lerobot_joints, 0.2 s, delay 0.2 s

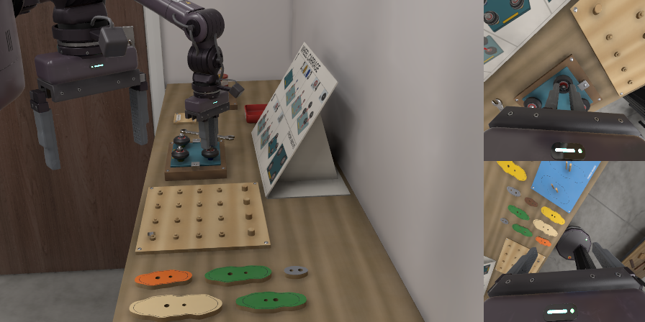R joints 158 54 -140 128 -77 33 -161, 374 -261 312, 0 0 -100, -74 -68 0, 110. L joints 95 67 -118 99 -67 -1 -95, 442 374 69, 0 0 -100, -58 -81 0, 19. Torso joints 829. Base. Camera 589 -913 571, -5 92 -39, 100 4 -2
{"right_j1.pos": 157.8, "right_j2.pos": 53.9, "right_j3.pos": -140.3, "right_j4.pos": 128.3, "right_j5.pos": -76.9, "right_j6.pos": 32.8, "right_j7.pos": -161.2, "right_grip.pos": 100, "left_j1.pos": 95.4, "left_j2.pos": 67.2, "left_j3.pos": -117.6, "left_j4.pos": 98.7, "left_j5.pos": -67.1, "left_j6.pos": -1.4, "left_j7.pos": -94.9, "left_grip.pos": 18, "t1.pos": 828.7, "forward.pos": 0.0, "left.pos": 0.0, "turn_left.pos": 0.0}

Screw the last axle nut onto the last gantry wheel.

{"right_j1.pos": 157.8, "right_j2.pos": 53.8, "right_j3.pos": -140.4, "right_j4.pos": 128.2, "right_j5.pos": -76.9, "right_j6.pos": 32.8, "right_j7.pos": -161.2, "right_grip.pos": 100, "left_j1.pos": 95.6, "left_j2.pos": 64.0, "left_j3.pos": -113.6, "left_j4.pos": 108.9, "left_j5.pos": -71.4, "left_j6.pos": -3.7, "left_j7.pos": -54.4, "left_grip.pos": 18, "t1.pos": 828.8, "forward.pos": -0.2, "left.pos": 0.2, "turn_left.pos": 0.0}
